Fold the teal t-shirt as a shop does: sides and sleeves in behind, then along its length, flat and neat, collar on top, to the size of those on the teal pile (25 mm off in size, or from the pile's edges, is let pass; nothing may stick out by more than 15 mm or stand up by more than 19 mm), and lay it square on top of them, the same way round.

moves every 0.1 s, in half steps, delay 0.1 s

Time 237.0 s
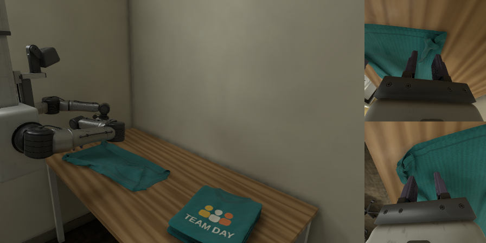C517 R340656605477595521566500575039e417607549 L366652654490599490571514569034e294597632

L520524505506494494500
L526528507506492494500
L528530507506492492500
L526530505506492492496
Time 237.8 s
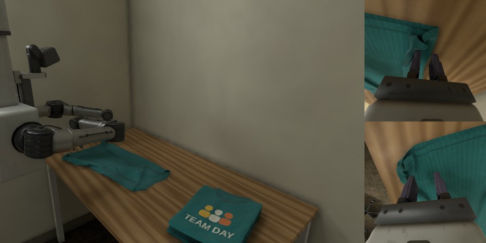C517 R340656605477595521566500575039e417607549 L375666656498600497565504576019e301603630

L504532500
L500526500500500500496
L500518502
L500512502500500500497
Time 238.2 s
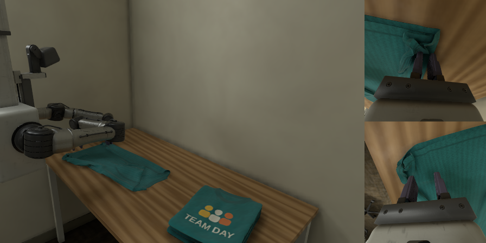C517 R340656605477595521566500575039e417607549 L375671657498600497565503576012e302606629

L498506498
L494504494500500500508
L492504492
L490504491500500500516
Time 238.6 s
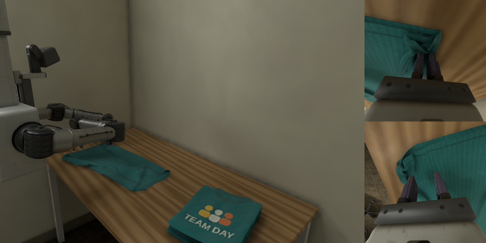C517 R340656605477595521566500575039e417607549 L375671656498600498565503576017e301606630

L491504490
L493504490500500500514
L492504492
L492504492500500500507
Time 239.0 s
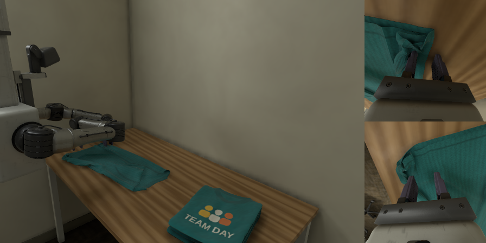C517 R340656605477595521566500575039e417607549 L374671654498600498565503576035e299606630

L490504491
L490504491498500502508
L490502491
L493502490498500502508
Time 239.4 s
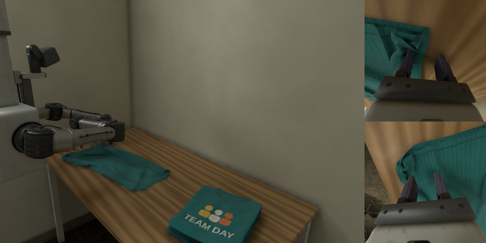C517 R340656605477595521566500575039e417607548 L372671653497600497565504576050e297606631

L492502492
L492502492500500500507
R500500500 L492502492
L492500492500500500508
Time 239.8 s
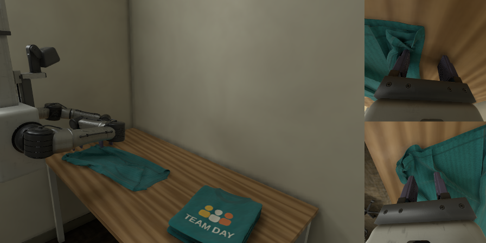C517 R340656605477595521566500575039e417607549 L371671651497600497565504576069e295606631

L494500492
L494500494498500502508
L494500494e496492502
L494500494500500500507
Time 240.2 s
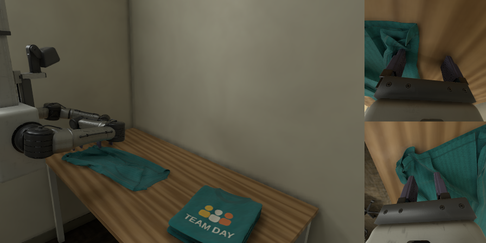C517 R340657605477595521566500575039e417607549 L369671650496600496565506576085e294606631

L494498494500500500500
L492500494
hold
L498500498
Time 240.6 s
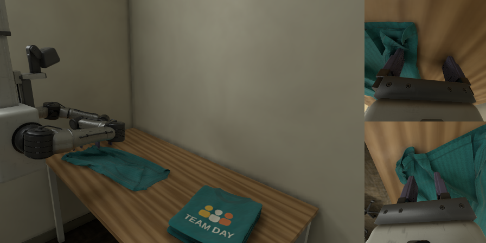C517 R340656605477595521566500575039e417607549 L368671649496600496565506576088e293605632

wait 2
L502500502
L506502504
L510502509
L513500513
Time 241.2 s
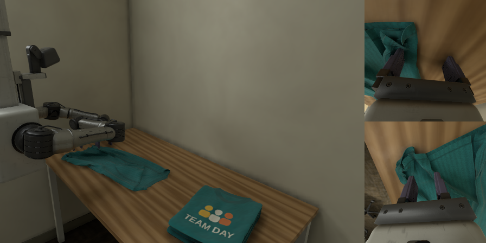C517 R340656605477595521566500575039e417607549 L369671649496600496565506576088e294605632

L519500517
L523500519
L525500521
L525500523
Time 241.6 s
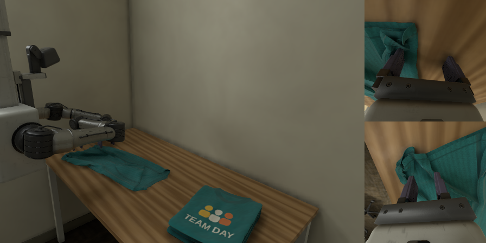C517 R340656605477595521566500575039e417607549 L373671653496600495565506576088e300606630

L523500523
L523500523
L525500523
L525500523
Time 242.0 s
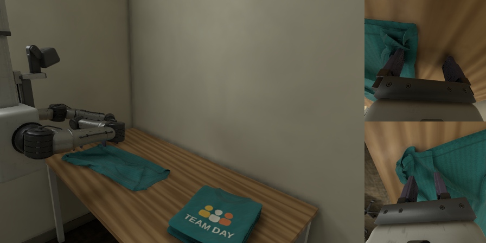C517 R340656605477595521566500575039e417607549 L378671658496600495565506576088e308607627

L523500521
L523502521
L521502519
L517500515
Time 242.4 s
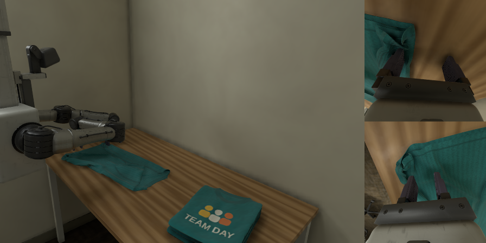C517 R340656605477595521566500575039e417607549 L383671662496600495565506576088e318609622

L511500511
L508500506
L504496504
L502488502
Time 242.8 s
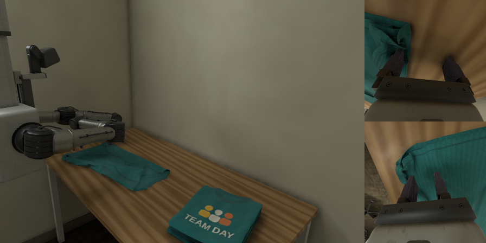C517 R340656605477595521566500575039e417607549 L385671664496600495565506576088e323609619

L502476504
L500468504500500500496
L496464502500502500500
L486464497
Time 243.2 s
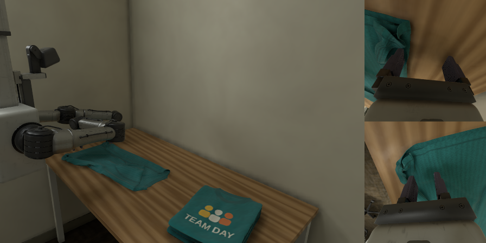C517 R340656605477595521566500575039e417607549 L385666665496600496565506576088e321606620

L474466495500502500500e450470531
L464472492500504500496
L458476490500504500496
L457482486500504500496
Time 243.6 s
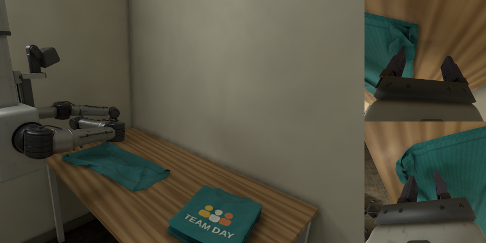C517 R340656605477595521566500575039e417607548 L380659664496600496567505574080e309601627

L461482486500504498496
L466484490500504498496
L476488495498502500496
L486494495498502500496
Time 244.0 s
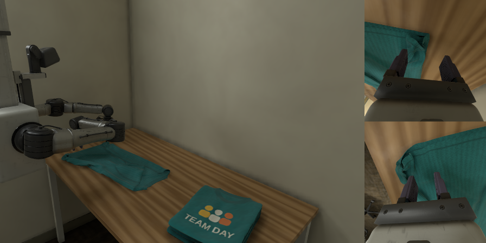C517 R340656605477595521566500575039e417607548 L372655661497600497569504573072e298598631

L496498498500500500496
L498500500500500500496
L500500500500500500496
L500500500500500500496
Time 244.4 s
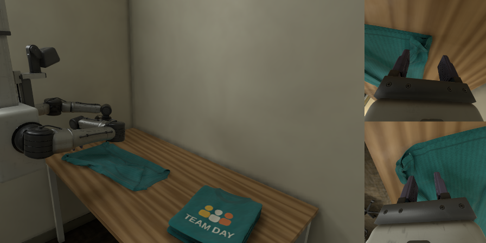C517 R340656605477595521566500575039e417607548 L371655661497600496569505572064e297598631

L500500500500500500496
L500500500500500500496
L500500500500500500496
L500500500500500500496
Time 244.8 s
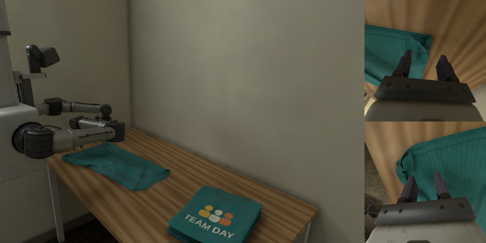C517 R340656605477595521566500575039e417607548 L371655661497600496569505572056e297598631

L500500500500500500496
L500500500500500500496
L500500500500500500496
L500500500500500500496
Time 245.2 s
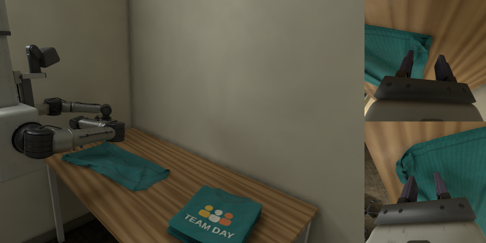C517 R340656605477595521566500575039e417607549 L371655661497600496569505572048e297598631

L500500500500500500496
L500500500500500500496
L500500500500500500496
L500500500500500500496
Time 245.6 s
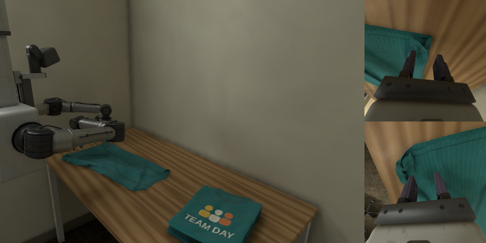C517 R340656605477595521566500575039e417607549 L371655661497600496569505572040e297598631

L500500500500500500496
L498502498500500500496
L496504496500500500495
L494510494500502500500
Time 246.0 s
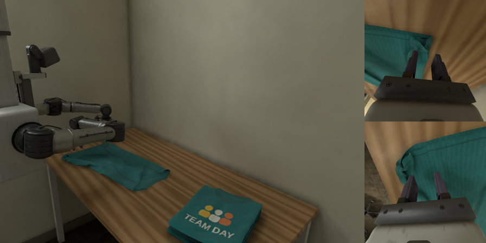C517 R340656605477595521566500575039e417607548 L370655660497600496569505572031e297598632

L491516490502502498500
L491522488502504498500
L489526487502504498500
L493530490502504498500
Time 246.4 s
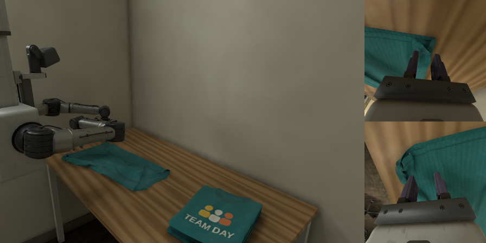C517 R340656605477595521566500575039e417607548 L369659658498600498571503571031e293600632

L492532492502502498500e486508501
L496534494502502498500
L496532496502502498500
L498528496502502498500
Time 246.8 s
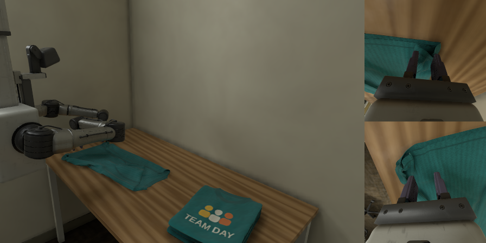C517 R340656605477595521566500575039e417607549 L367666657499600499572501570031e292603632

L498518498
L500508500500502500500
hold
hold
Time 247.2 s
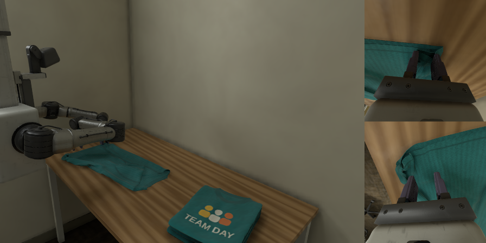C517 R340656605477595521566500575039e417607549 L367669656500600500573500569031e291604632

L500500500500500498496
hold
L500502500500500500500
hold
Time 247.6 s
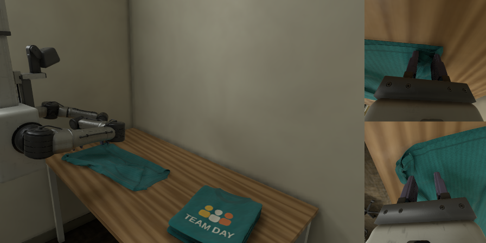C517 R340656605477595521566500575039e417607549 L367669656500600500573500569030e291604632

L500500500500500500497
hold
hold
L500500500500500500496
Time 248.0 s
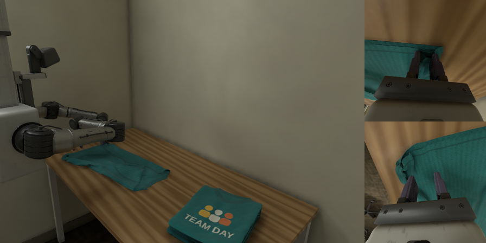C517 R340656605477595521566500575039e417607549 L367669657500600500573500569024e291604632

hold
L500500500500500500497
hold
L500500500500500500496
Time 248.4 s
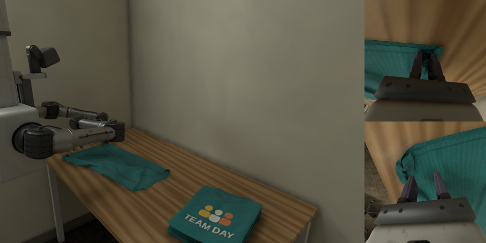C517 R340656605477595521566500575039e417607549 L367669657500600500573500569017e291604632

hold
L500500500500500500497
hold
L500500500500500500497
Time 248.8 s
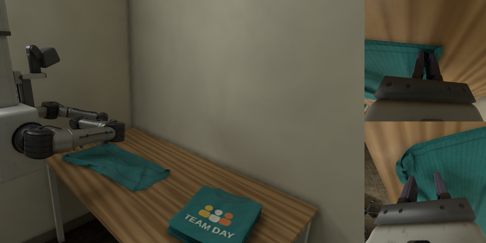C517 R340656605477595521566500575039e417607549 L367669657500600500573500569010e291604632

hold
L500500500500500500497
hold
hold
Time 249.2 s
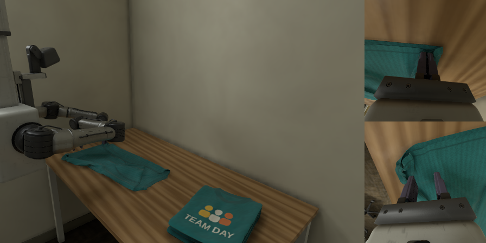C517 R340656605477595521566500575039e417607549 L367669657500600500573500569002e291604632

hold
hold
L500502500500500500505
hold
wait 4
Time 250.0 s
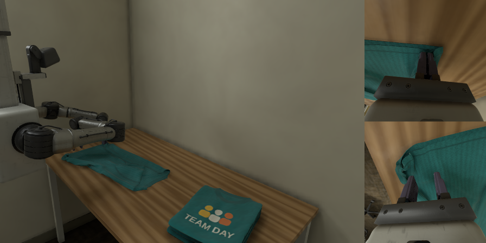C517 R340656605477595521566500575039e417607549 L367669657500600500573500569002e291604632

hold
L500496500
L500490500
L498480502498498502500
L498474504
L498464506498498502500
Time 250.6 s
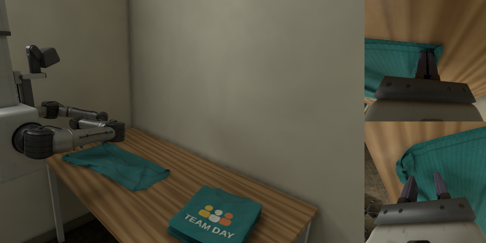C517 R340656605477595521566500575039e417607549 L367666657500600499572501569002e291603633

L496460506498496502500
L496458506
L496460506498498502500
L498458506498498502500e504474502
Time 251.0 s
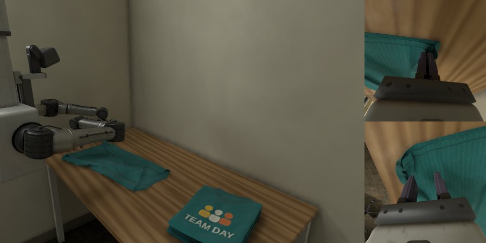C517 R340656605477595521566500575039e417607549 L366658658499600498571502570002e290599633

L498458504498496504500
L498462504
L498468504
L498480504498498502500
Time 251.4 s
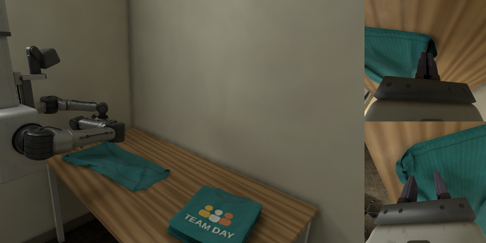C517 R340656605477595521566500575039e417608549 L366649659497600497570504572002e290595633

L498488502
hold
L500498500
hold
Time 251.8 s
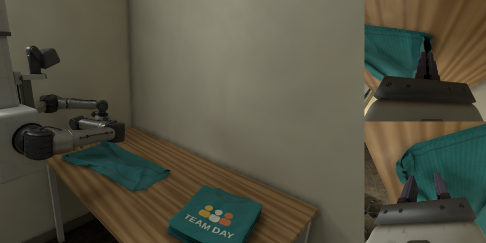C517 R340656605477595521566500575039e417608549 L365648659496600496569506572002e291594633

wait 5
L496500498502500502500
L492502496504498504500
L488506493506498508500
L483508489505498512500
